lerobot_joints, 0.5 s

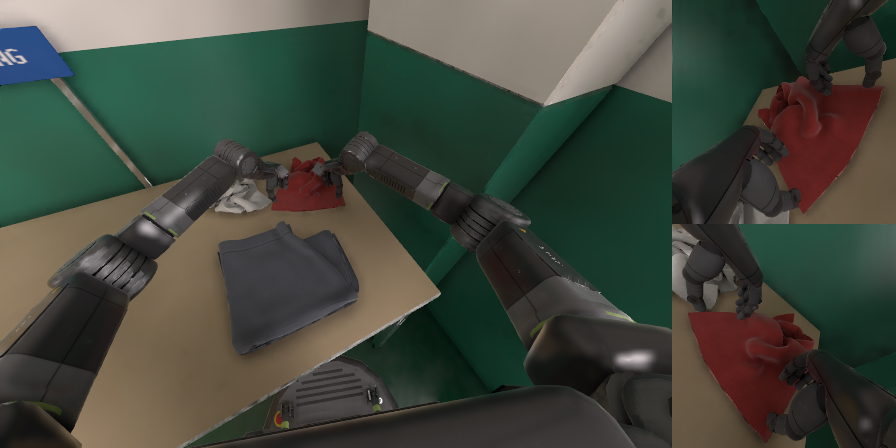R joints 69 22 -66 71 49 -61 26, 642 -82 42, 0 0 -100, 93 36 0, 48, tips 15 15 125, 21 78 125, 4 79 125, -13 79 121, -27 81 109. L joints 67 21 -61 69 51 -61 16, 649 93 42, 0 0 -100, -91 42 0, 48, tips 15 -16 124, 21 -78 126, 4 -79 125, -13 -79 122, -27 -81 109. Torso joints 263. Base. Head -8 48. Camera 104 -11 546, 61 -9 -79, -14 -99 1
{"right_j1.pos": 69.5, "right_j2.pos": 21.8, "right_j3.pos": -66.4, "right_j4.pos": 71.1, "right_j5.pos": 48.8, "right_j6.pos": -61.2, "right_j7.pos": 25.9, "right_grip.pos": 50, "right_thumb_x.pos": 15.1, "right_thumb_y.pos": 15.4, "right_thumb_z.pos": 124.6, "right_index_x.pos": 20.8, "right_index_y.pos": 78.1, "right_index_z.pos": 125.2, "right_middle_x.pos": 3.8, "right_middle_y.pos": 78.5, "right_middle_z.pos": 125.1, "right_ring_x.pos": -12.6, "right_ring_y.pos": 79.0, "right_ring_z.pos": 121.5, "right_little_x.pos": -27.3, "right_little_y.pos": 81.1, "right_little_z.pos": 109.1, "left_j1.pos": 67.3, "left_j2.pos": 21.4, "left_j3.pos": -60.8, "left_j4.pos": 68.5, "left_j5.pos": 50.5, "left_j6.pos": -61.1, "left_j7.pos": 15.6, "left_grip.pos": 50, "left_thumb_x.pos": 14.5, "left_thumb_y.pos": -15.7, "left_thumb_z.pos": 124.3, "left_index_x.pos": 20.9, "left_index_y.pos": -78.5, "left_index_z.pos": 125.7, "left_middle_x.pos": 4.2, "left_middle_y.pos": -78.8, "left_middle_z.pos": 125.5, "left_ring_x.pos": -12.5, "left_ring_y.pos": -79.0, "left_ring_z.pos": 121.6, "left_little_x.pos": -27.4, "left_little_y.pos": -80.7, "left_little_z.pos": 109.4, "t1.pos": 263.2, "forward.pos": 0.0, "left.pos": 0.0, "turn_left.pos": 0.0, "pan.pos": -8.0, "tilt.pos": 47.9}

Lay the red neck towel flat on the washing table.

{"right_j1.pos": 68.5, "right_j2.pos": 21.8, "right_j3.pos": -66.6, "right_j4.pos": 71.1, "right_j5.pos": 48.0, "right_j6.pos": -60.4, "right_j7.pos": 26.4, "right_grip.pos": 50, "right_thumb_x.pos": 14.7, "right_thumb_y.pos": 15.7, "right_thumb_z.pos": 123.9, "right_index_x.pos": 20.8, "right_index_y.pos": 78.2, "right_index_z.pos": 125.2, "right_middle_x.pos": 3.8, "right_middle_y.pos": 78.6, "right_middle_z.pos": 125.1, "right_ring_x.pos": -12.6, "right_ring_y.pos": 78.8, "right_ring_z.pos": 121.5, "right_little_x.pos": -27.3, "right_little_y.pos": 81.6, "right_little_z.pos": 109.1, "left_j1.pos": 66.4, "left_j2.pos": 21.4, "left_j3.pos": -61.0, "left_j4.pos": 68.4, "left_j5.pos": 50.2, "left_j6.pos": -60.2, "left_j7.pos": 15.4, "left_grip.pos": 50, "left_thumb_x.pos": 14.7, "left_thumb_y.pos": -15.3, "left_thumb_z.pos": 124.4, "left_index_x.pos": 20.9, "left_index_y.pos": -78.6, "left_index_z.pos": 125.7, "left_middle_x.pos": 4.2, "left_middle_y.pos": -78.7, "left_middle_z.pos": 125.9, "left_ring_x.pos": -12.5, "left_ring_y.pos": -78.8, "left_ring_z.pos": 121.5, "left_little_x.pos": -27.4, "left_little_y.pos": -80.6, "left_little_z.pos": 109.4, "t1.pos": 263.1, "forward.pos": 0.0, "left.pos": -0.1, "turn_left.pos": 0.0, "pan.pos": -7.9, "tilt.pos": 47.9}
